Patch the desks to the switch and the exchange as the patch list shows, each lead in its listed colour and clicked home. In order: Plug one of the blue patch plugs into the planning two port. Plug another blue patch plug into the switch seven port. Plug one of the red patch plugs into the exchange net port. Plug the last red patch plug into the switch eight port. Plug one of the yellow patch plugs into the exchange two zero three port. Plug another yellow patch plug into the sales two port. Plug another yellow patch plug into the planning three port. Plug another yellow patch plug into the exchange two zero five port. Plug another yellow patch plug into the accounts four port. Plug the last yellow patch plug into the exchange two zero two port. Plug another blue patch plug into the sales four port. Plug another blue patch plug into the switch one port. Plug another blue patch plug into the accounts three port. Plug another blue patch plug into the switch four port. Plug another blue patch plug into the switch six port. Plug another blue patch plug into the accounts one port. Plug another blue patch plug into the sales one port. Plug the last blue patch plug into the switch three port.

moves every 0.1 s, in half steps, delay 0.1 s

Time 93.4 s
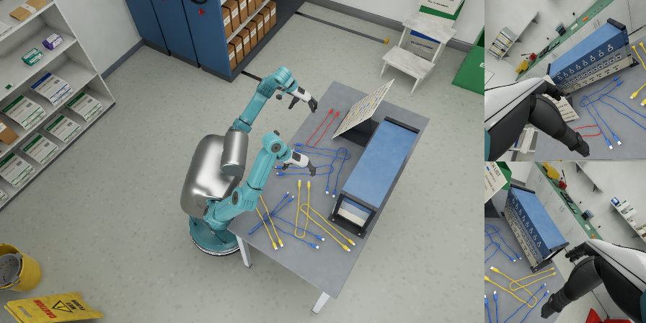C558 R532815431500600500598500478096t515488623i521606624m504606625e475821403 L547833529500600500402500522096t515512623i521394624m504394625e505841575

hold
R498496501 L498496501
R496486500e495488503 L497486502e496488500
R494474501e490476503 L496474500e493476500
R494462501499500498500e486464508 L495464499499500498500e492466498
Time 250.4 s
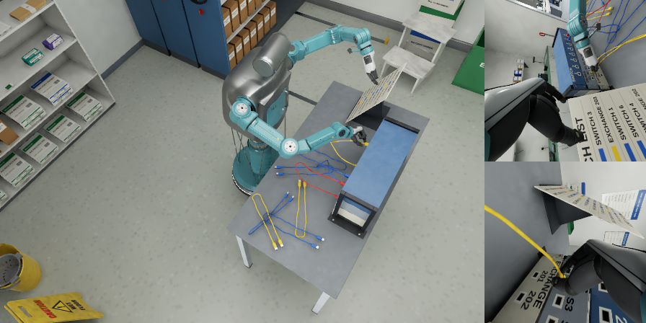C558 R633898517555574461560497580007t522531624i516560625m507545562e527859488 L647836577556582494511500599046t515495624i515412626m506456574e606832660

R500500500
Ri500498499
hold
Rt494502501i499498501m500499512
Ri499500501
Rt495503501i499504501
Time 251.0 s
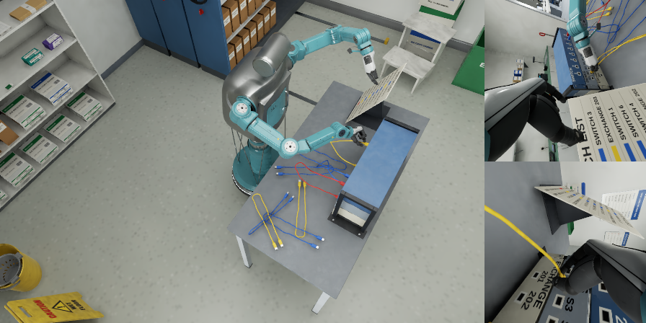C558 R633898517555574462560497580003t517533624i516559625m507543571e527859488 L647836577556582494511500599046t515495624i515412626m506456574e606832660

Rt498505500i499505500
Rt499505500
Rt499506500
Rt500505500
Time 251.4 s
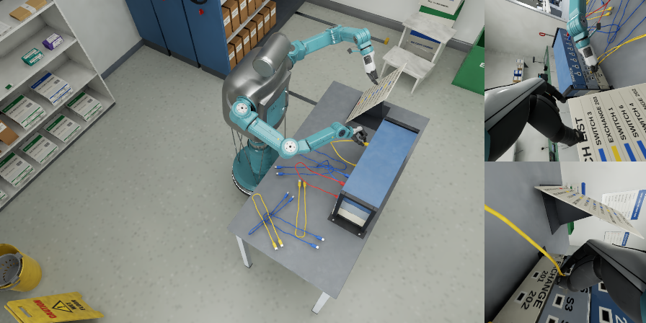C558 R633898517555574461560497580001t515538625i515563625m507544574e527859488 L647836577556582494511500599046t515495624i515412626m506456574e606832660

Rt500502500
Rt501507497i501493498m500499499
Rt501511495i502488496m500500497
Rt500508497i501491498
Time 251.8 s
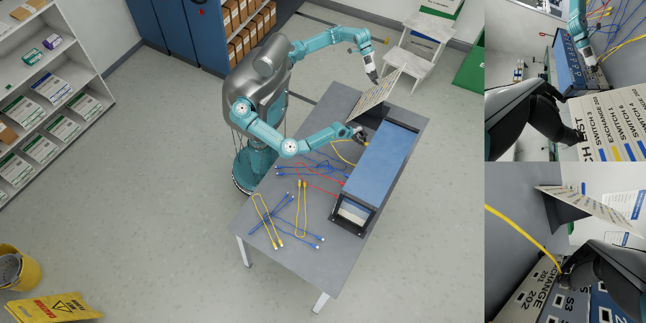C558 R633898517555574462560497580000t516541624i516561624m507544573e527859488 L647836577556582494511500599046t515495624i515412626m506456574e606832660

Rt500508497m500500497
Rm500500497
Rm500500497
R503500498i501493498m500500497
R506500494
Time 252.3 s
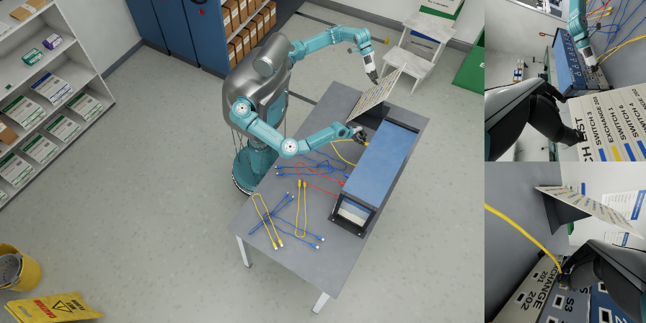C558 R633898517555574462559497580000t515541624i516560625m507544569e528859488 L647836577556582494511500599046t515495624i515412626m506456574e606832660

R509500492t501509497i501492497m500500497
R512502489t501511496i501490497m500500497
R514502488t501513495i502489496m500500497
R513502483t500515494i502487496m500500497
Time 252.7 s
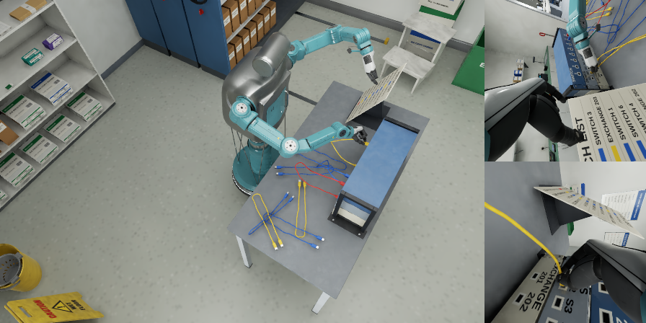C558 R634898517555574462559497581000t517541624i516559624m507544565e528858489 L646836577556582494511500599046t515495624i515412626m506456574e606832660

R515502482t500517493i502485494
R514502480t499518492i502483493m500501498
R514502480497502499500t500518492
hold
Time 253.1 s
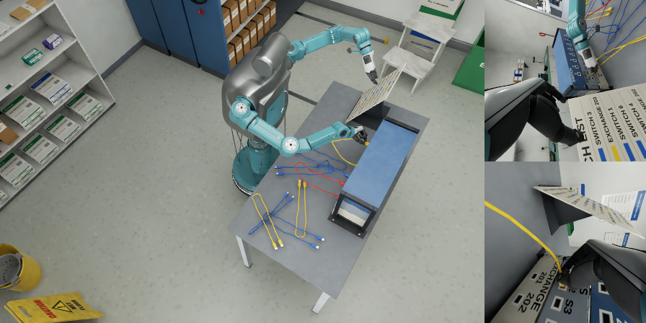C558 R634898517555574463559497581000t517542623i516558624m507545563e529858489 L646836577556582494511500599046t515495624i515412626m506456574e606832660

hold
hold
R505502485t500515494i502486495m500500501
R498502489t499505497i501494498m500500502
R498504492t498492501i500503501m499499506
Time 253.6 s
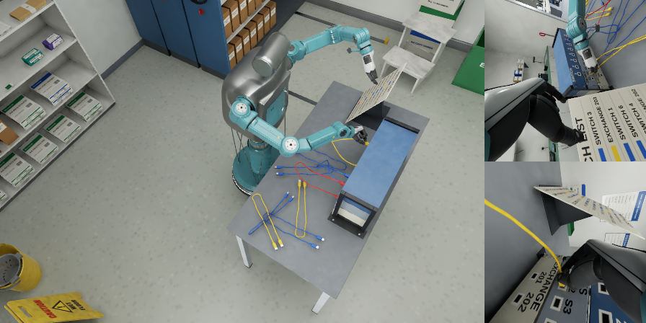C558 R634898517556574462559498581000t517542623i516558624m507545563e528858488 L647836577556582494511500599046t515495624i515412626m506456574e606832660

R499502491t498487501i499506501m499499506
R506502490496502498500t498486501
R511502487494500497500t499491501i499506501
R514502485493500495500t500497500m500500502
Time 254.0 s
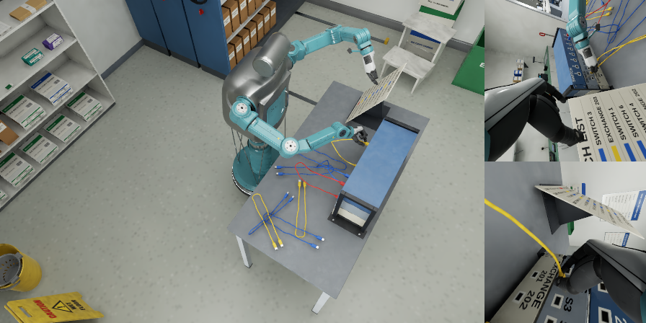C558 R634898517556573461559498581008t515530624i516562625m506544569e528859488 L647836577556582494511500599046t515495624i515412626m506456574e606832660

R515502482493500495500i498505501m500500502
R509504492t500501500m500500502
R502500499497500499500i499500500m500500502
Ri500499500m500500502
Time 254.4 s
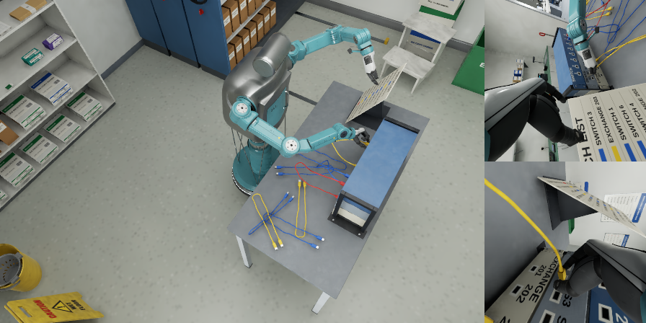C558 R637898514558570458559500581012t515529624i515568626m506544571e529858489 L647836577556582494511500599046t515495624i515412626m506456574e606832660

Ri500497500m500500502
Rm500500502
hold
Ri500497499
Rm500500501
Ri500497499
hold
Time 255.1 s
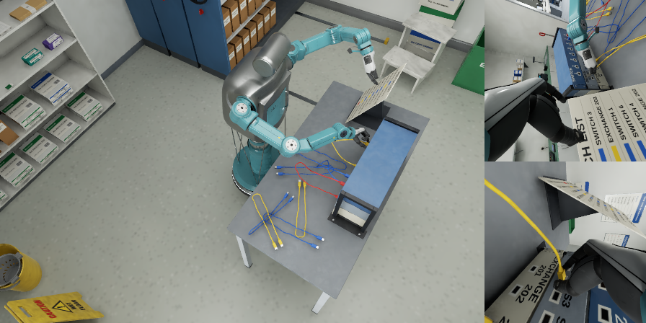C558 R637898514558570458559500581011t515529624i515565625m506544574e529858489 L647836577556582494511500599046t515495624i515412626m506456574e606832660

R500500500i501496499
hold
Rt500505500i500499500
hold
Rt500505500i499500500
Rt500505500i500499500
Rt500504500i500499500
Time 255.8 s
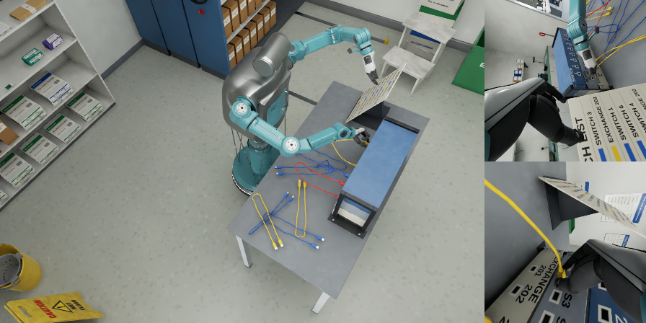C558 R636898514558570458559500581006t515534624i515566626m506544574e529858489 L647836577556582494511500599046t515495624i515412626m506456574e606832660

Rt500504500
Rt500504500
Rt500504500
Rt500501500i500497500
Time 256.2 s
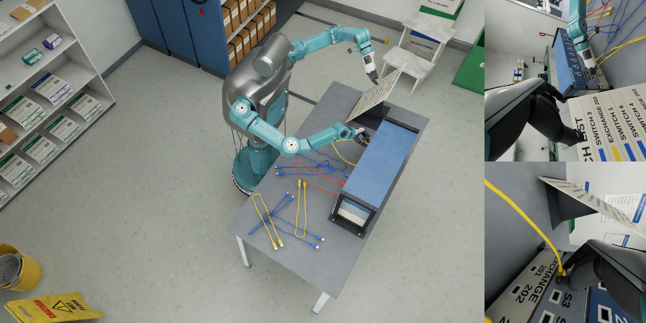C558 R636898514558570458559500581002t515538625i515566626m506544574e529858489 L647836577556582494511500599046t515495624i515412626m506456574e606832660

Rt501511496i502486496m500500499
Rt502522490i504475491m500500497
Rt504530484i506467485
Ri506469486m500500497
Rt504529485i506468485m500500497
Rm500500497
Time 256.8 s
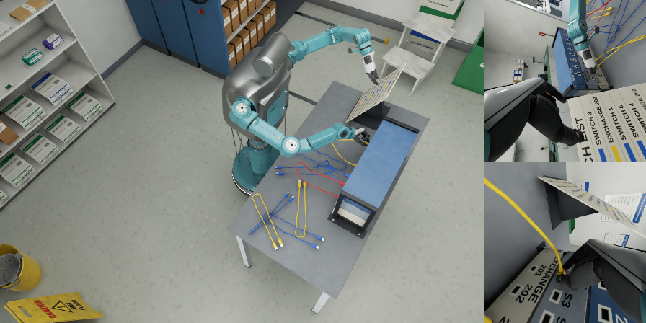C558 R637898514558570458559500581000t515541624i515564625m506544571e529858489 L647836577556582494511500599046t515495624i515412626m506456574e606832660

Rm500500497
hold
Rm500500497
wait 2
R503500498m500500497
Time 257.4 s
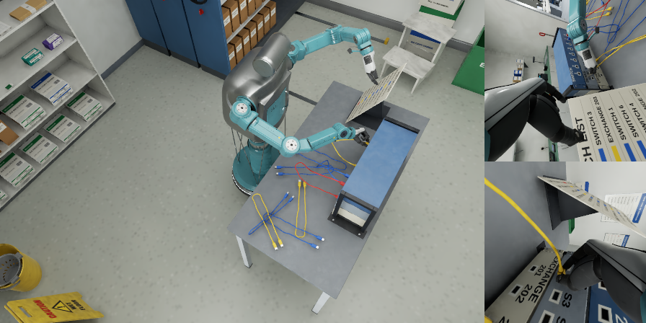C558 R637898514558570458559500581000t515540624i516564625m507544566e529858489 L647836577556582494511500599046t515495624i515412626m506456574e606832660

R510500494
R513500490
R515502487i505469486m500501498
R515504482500496500500
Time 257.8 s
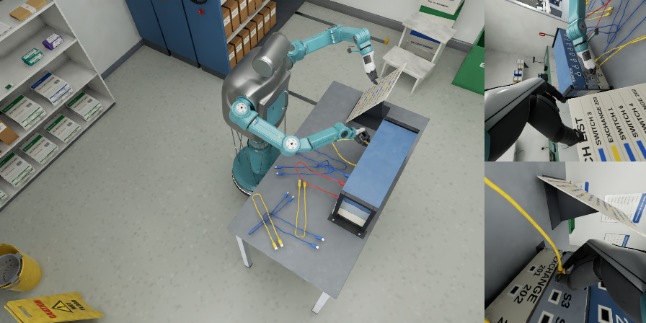C558 R638898514558570458558500581000t518540624i516563625m507544563e530857491 L646836577556582494511500599046t515495624i515412626m506456574e606832660

R513504479499492498500
R513500479499496498500
R515498482499504498500
R516500491499512498500
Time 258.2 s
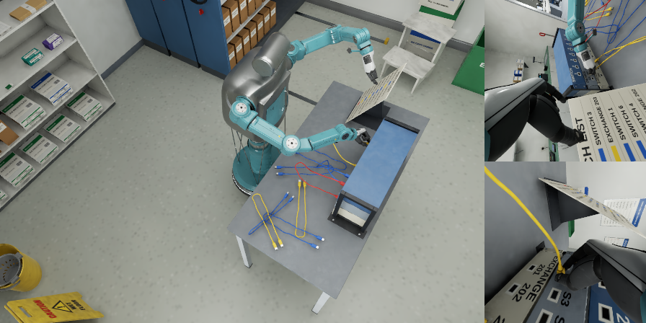C558 R638898514559570461555500583000t519540624i516563625m507545562e530857490 L646836577556582494511500599046t515495624i515412626m506456574e606832660

R518502495499516498500
R518504492
R514506488499502498500
R512506484499498498500
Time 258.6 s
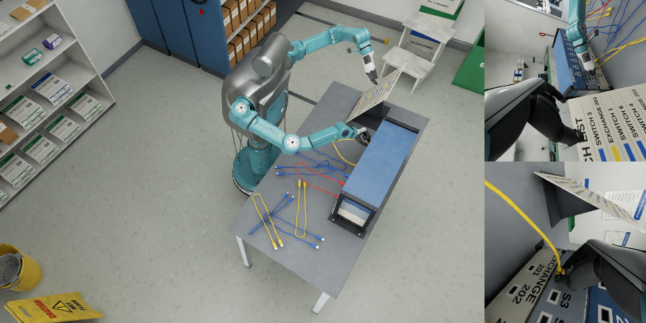C558 R638898514557570457560500580000t518538624i516561625m507545562e531857492 L646836577556582494511500599046t515495624i515412626m506456574e606832660

R512504481499496498500
hold
R513502483
hold
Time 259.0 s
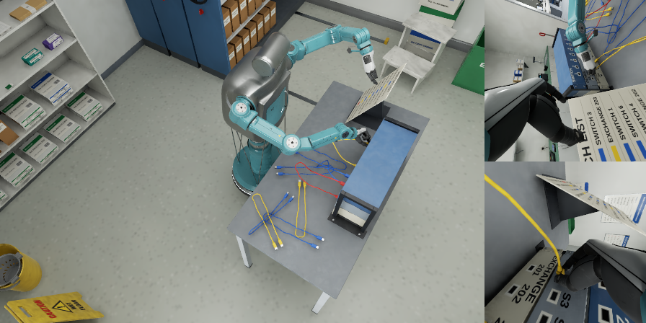C558 R638898514558570459558500582000t519538624i516561625m507545562e531857491 L646836577556582494511500599046t515495624i515412626m506456574e606832660

hold
R505502488t500517494i502485495
R498502492t499500500i500499500
Rt500499500i500501500
R500502493t501498500i500501500
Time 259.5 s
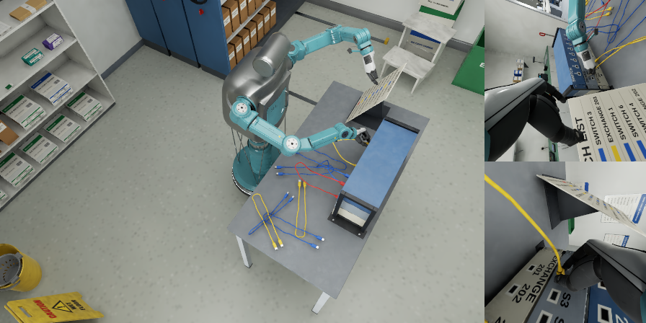C558 R638898514558570458558500581002t518537624i516564625m507545562e530858490 L647836577556582494511500599046t515495624i515412626m506456574e606832660

Rt501498500i500501500
R498500497t500497500i500501500
R481490511t499491500i500505500m500499504
R461476525t497491500i499506499m500498507e481498472
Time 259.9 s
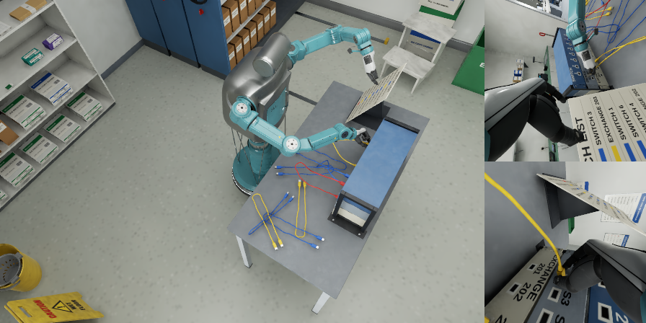C558 R637897514558570458559500581008t518533624i516567626m507545563e529858489 L647836577556582494511500599046t515495624i515412626m506456574e606832660

R446466538i499505499m500498508
R438462545i499501500m500499507
R433464548i500498500m500501505
R433466548i500496500m500501504
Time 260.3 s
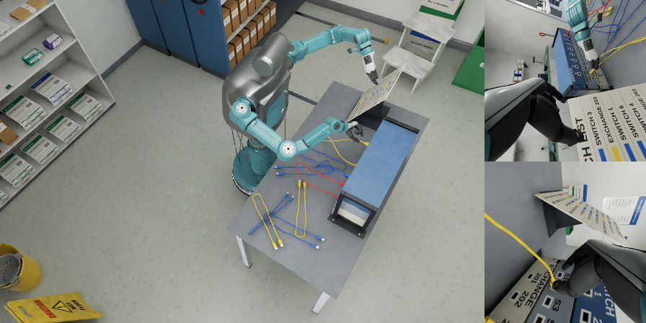C558 R624890523558569458559500581015t516527624i515570625m507543572e524859483 L647836577556582494511500599046t515495624i515412626m506456574e606832660

R436478546t499500500i500497500
R443492542
R451504535
R459508528
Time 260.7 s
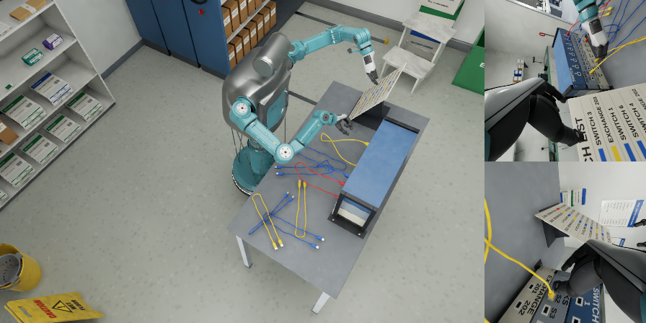C558 R612887532558569458559500581014t515526624i515568625m507543574e521861481 L647836577556582494511500599046t515495624i515412626m506456574e606832660

R475506517
R491504508
hold
hold
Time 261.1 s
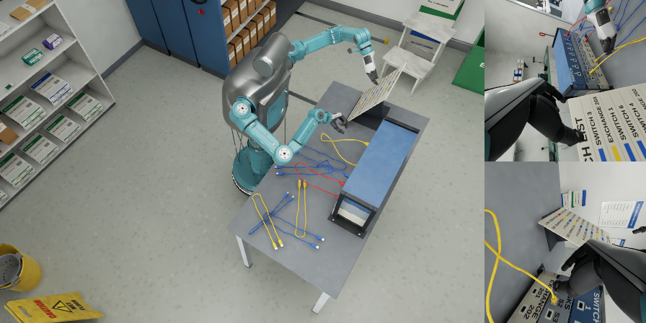C558 R608888534558570458559500581014t515526624i515568625m507543574e520863481 L647836577556582494511500599046t515495624i515412626m506456574e606832660

hold
B500494503
B501484509
B502472516
B503461521
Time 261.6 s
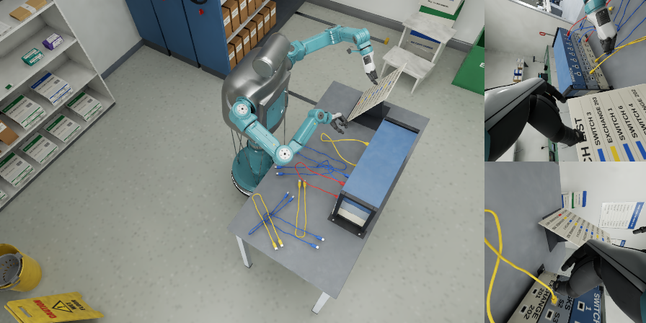C558 R607888533559570459557500582014t515526624i515568625m507543574e519863476 L645836576556582495509500600046t515495624i515412626m506456574e601832658

B503452526
B504446530
B504441533
B505437534
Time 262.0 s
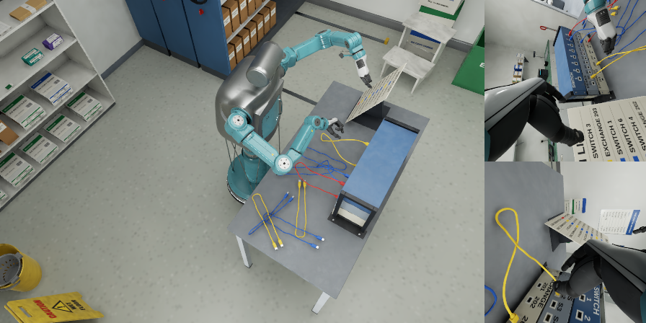C558 R600888523562569464550500587014t515526624i515568625m507543574e517863459 L634836570557582499501500600046t515495624i515412626m506456574e582832647

B505436535
B505437535
B505441533
B504446530
